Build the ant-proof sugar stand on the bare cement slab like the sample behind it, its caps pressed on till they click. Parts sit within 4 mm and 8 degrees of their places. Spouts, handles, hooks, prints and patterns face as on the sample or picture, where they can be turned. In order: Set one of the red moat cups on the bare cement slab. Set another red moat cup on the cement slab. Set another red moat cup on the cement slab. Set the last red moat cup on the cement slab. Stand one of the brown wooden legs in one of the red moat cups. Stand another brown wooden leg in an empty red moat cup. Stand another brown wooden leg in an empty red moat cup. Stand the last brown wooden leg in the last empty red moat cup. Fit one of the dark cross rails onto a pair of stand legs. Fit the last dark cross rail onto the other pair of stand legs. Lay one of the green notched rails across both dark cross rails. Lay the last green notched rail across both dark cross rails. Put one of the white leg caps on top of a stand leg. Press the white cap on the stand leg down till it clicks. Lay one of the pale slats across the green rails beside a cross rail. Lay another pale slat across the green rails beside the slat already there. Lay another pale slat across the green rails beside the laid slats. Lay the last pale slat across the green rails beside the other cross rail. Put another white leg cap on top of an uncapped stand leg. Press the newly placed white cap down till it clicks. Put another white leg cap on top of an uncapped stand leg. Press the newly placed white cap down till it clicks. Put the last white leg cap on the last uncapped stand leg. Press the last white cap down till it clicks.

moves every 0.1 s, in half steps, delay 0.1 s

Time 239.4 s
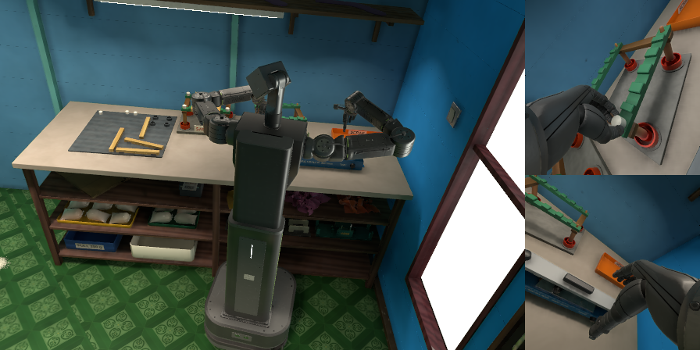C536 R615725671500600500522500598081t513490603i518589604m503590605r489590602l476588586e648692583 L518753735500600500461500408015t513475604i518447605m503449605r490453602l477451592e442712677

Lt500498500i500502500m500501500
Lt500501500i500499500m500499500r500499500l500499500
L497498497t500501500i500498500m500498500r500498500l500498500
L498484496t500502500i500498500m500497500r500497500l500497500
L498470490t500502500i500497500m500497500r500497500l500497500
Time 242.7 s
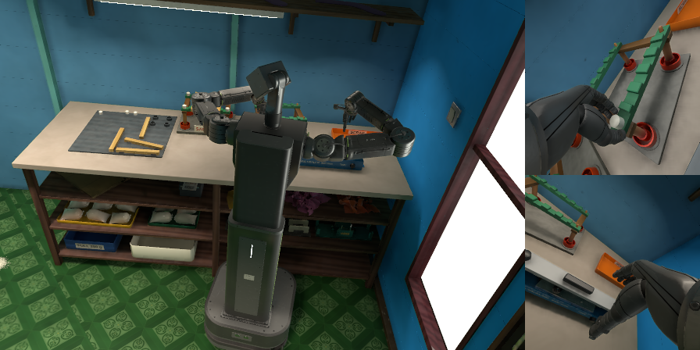C536 R615725671500600500522500598081t513490603i518589604m503590605r489590602l476588586e648692583 L518754734500600500461500408029t512481605i517440606m503440605r490440602l477438592e442713677

Lt500497500i500504500m500503500r500503500l500501499
Lt500495500i500507500m500505500r500505500l500504499
Lt500495500m500505500
Lt500495500i500507500m500505500r500505500l500505500
Lt500496500i500507499m500505500r500505500l500505500
Lt500500499i500502499m500505500r500505500l500505500
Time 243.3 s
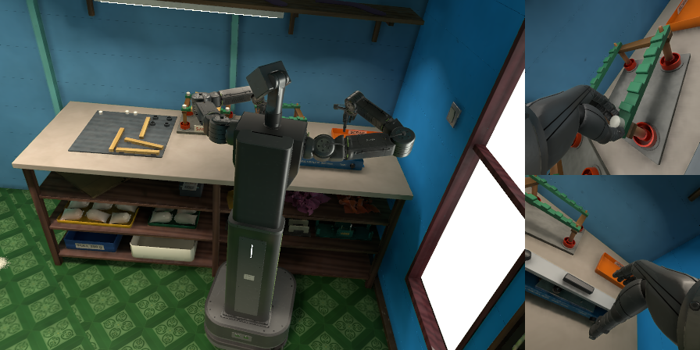C536 R615725671500600500522500598081t513490603i518589604m503590605r489590602l476588586e648692583 L518754734500600500461500408018t512477605i517447606m503446605r490446602l477443591e442713677

Lm500505500r500505500l500504500
Lm500503500r500505500l500504500
Lt501493499i500505499m500500499r500505500l500506500
Lt501489498i500507499m500500499
Lt501492499i500505499
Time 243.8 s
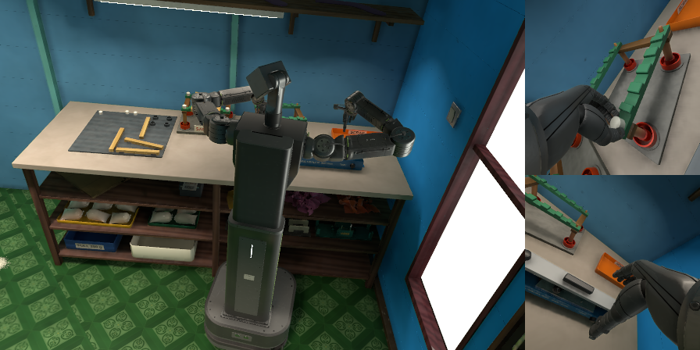C536 R615725671500600500522500598081t513490603i518589604m503590605r489590602l476588586e648692583 L518754734500600500461500408017t512478604i517448605m503449606r490452602l477450591e442713677

L499494499
L499490499t500493499i500506498m500502499
hold
hold
hold
